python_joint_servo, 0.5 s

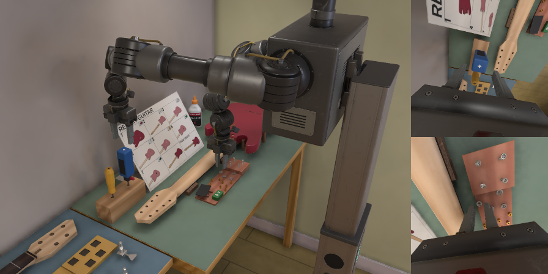R joints 68 13 -116 92 -60 -22 78, 414 -113 49, 0 0 -100, -100 1 0, 21. L joints 96 15 -117 65 -70 16 50, 635 205 272, 0 0 -100, -100 2 0, 60. Torso joints 935. Base. Camera -230 1084 951, 45 -75 -49, -86 -51 -1
right.servo_j([1.190, 0.230, -2.016, 1.600, -1.043, -0.386, 1.363])
right.gripper.move(0.021)
left.servo_j([1.675, 0.256, -2.035, 1.128, -1.213, 0.272, 0.881])
left.gripper.move(0.060)
torso.move(0.935)
base.move(0.000, 0.000, 0.000)

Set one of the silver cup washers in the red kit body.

right.servo_j([1.149, 0.217, -2.029, 1.525, -1.000, -0.388, 1.304])
left.servo_j([1.675, 0.257, -2.035, 1.129, -1.214, 0.272, 0.882])
base.move(0.000, 0.000, -0.001)
